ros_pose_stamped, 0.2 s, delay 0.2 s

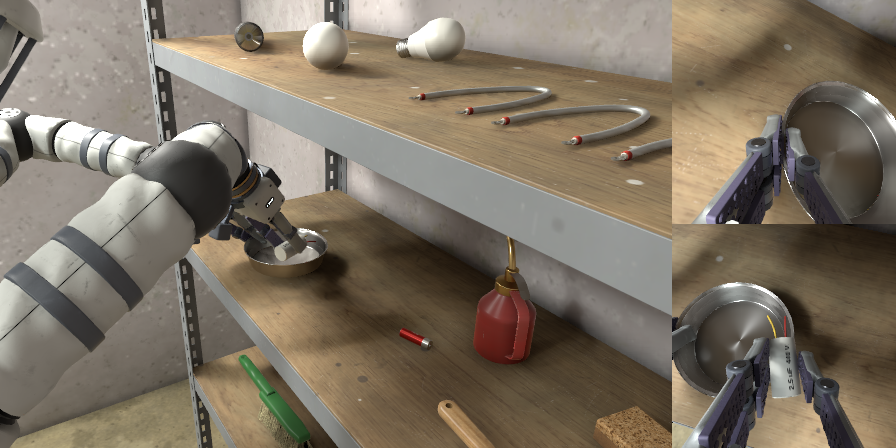R 526 134 91, 57 15 -81, 27 -96 1, 27. L 533 273 39, 72 -1 -70, 27 -92 30, 3. Camera 149 -626 498, 48 78 -41, 85 -52 0
right_pose: {position: {x: 0.5261, y: 0.1336, z: 0.0907}, orientation: {x: -0.942, y: -0.129, z: -0.308, w: 0.038}}
right_gripper: {position: 0.0269}
left_pose: {position: {x: 0.5329, y: 0.2727, z: 0.0392}, orientation: {x: 0.902, y: 0.187, z: 0.380, w: 0.086}}
left_gripper: {position: 0.0029}

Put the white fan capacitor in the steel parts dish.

right_pose: {position: {x: 0.5401, y: 0.1832, z: 0.0662}, orientation: {x: -0.931, y: -0.176, z: -0.314, w: 0.057}}
right_gripper: {position: 0.0161}
left_pose: {position: {x: 0.5327, y: 0.2727, z: 0.0391}, orientation: {x: 0.902, y: 0.186, z: 0.381, w: 0.086}}
left_gripper: {position: 0.0000}
